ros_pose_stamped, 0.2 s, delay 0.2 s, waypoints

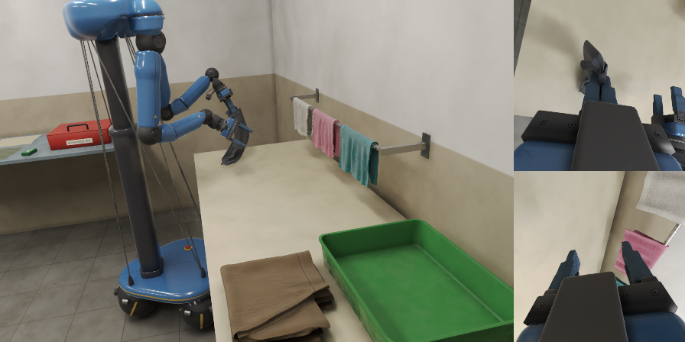R 455 -94 192, 83 -11 -55, 55 33 77, 70. L 439 184 274, 40 -20 -89, 16 -95 28, 7. Base. Camera 159 -1850 702, 17 92 -36, 97 -21 -7
right_pose: {position: {x: 0.4546, y: -0.0944, z: 0.1924}, orientation: {x: 0.532, y: 0.702, z: 0.233, w: 0.413}}
right_gripper: {position: 0.0698}
left_pose: {position: {x: 0.4393, y: 0.1840, z: 0.2743}, orientation: {x: 0.967, y: 0.109, z: 0.194, w: 0.124}}
left_gripper: {position: 0.0069}
base: {forward: 0.0000, left: 0.0000, turn_left: 0.000}

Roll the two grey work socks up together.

right_pose: {position: {x: 0.4553, y: -0.0944, z: 0.1885}, orientation: {x: 0.425, y: 0.750, z: 0.192, w: 0.469}}
left_pose: {position: {x: 0.4468, y: 0.1724, z: 0.2958}, orientation: {x: 0.957, y: 0.120, z: 0.226, w: 0.137}}
left_gripper: {position: 0.0000}
